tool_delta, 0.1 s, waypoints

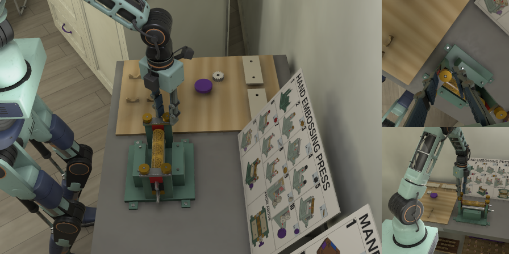R -96 892 820, 0 100 -1, 80 -1 -60, 36. Base. Camera 1046, -3 76 65, 100 3 0

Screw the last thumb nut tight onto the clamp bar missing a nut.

R500500500500500442500 B499500500
